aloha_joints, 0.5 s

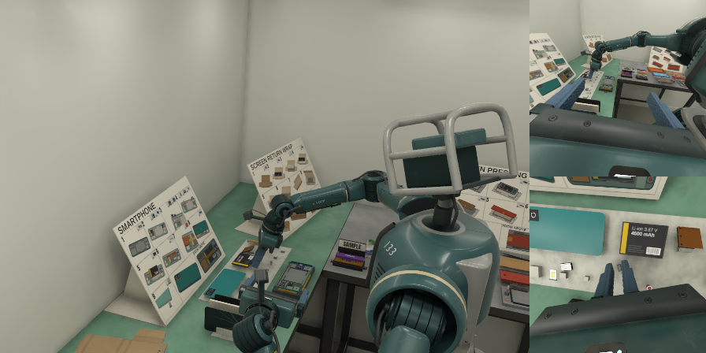R joints 80 60 -94 91 -100 59 14, 545 -330 40, 32 11 -94, 33 -95 0, 15. L joints 11 31 4 128 -69 76 -47, 346 109 255, 5 -99 -10, -99 -4 -10, 110. Torso joints 378. Base. Camera 67 1150 936, 28 -89 -36, -94 -32 6
[0.198, 0.538, 0.062, 2.236, -1.211, 1.330, -0.825, 1.00, 1.393, 1.050, -1.632, 1.581, -1.743, 1.022, 0.243, 0.14, 0.378, 0.000, 0.000, 0.000]

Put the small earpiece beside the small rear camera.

[0.197, 0.538, 0.062, 2.236, -1.210, 1.330, -0.825, 1.00, 1.370, 1.041, -1.640, 1.568, -1.760, 1.000, 0.238, 0.14, 0.378, 0.000, 0.000, 0.001]
